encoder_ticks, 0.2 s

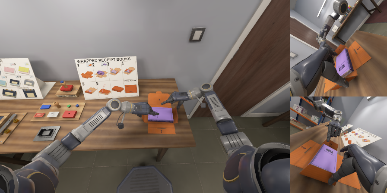R joints 51 46 -58 59 99 -89 -84, 499 -201 66, -4 42 -91, 17 90 41, 73, tips 16 -13 122, 15 106 124, 6 44 74, -10 40 66, -22 40 59. L joints 39 41 -82 85 91 -50 -78, 446 -54 64, 21 -42 -88, 15 91 -39, 71, tips 16 12 123, 15 -105 124, 6 -44 74, -10 -40 67, -22 -39 60. Torso joints 614. Base. Head -4 50. Camera 111 -6 650, 64 -4 -77, -7 -100 0
2623,2575,1389,2720,3177,1039,1091,73,16,-13,122,15,106,124,6,44,74,-10,40,66,-22,40,59,2490,2511,1109,3019,3084,1478,1160,71,16,12,123,15,-105,124,6,-44,74,-10,-40,67,-22,-39,60,614,0,0,2048,2002,2617

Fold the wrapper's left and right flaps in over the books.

2610,2570,1394,2745,3176,1052,1113,71,16,-11,123,15,105,123,6,44,74,-10,40,65,-21,40,59,2463,2512,1120,3027,3074,1496,1182,71,15,12,124,15,-105,123,6,-44,74,-10,-40,67,-21,-38,59,614,0,0,2048,2002,2616
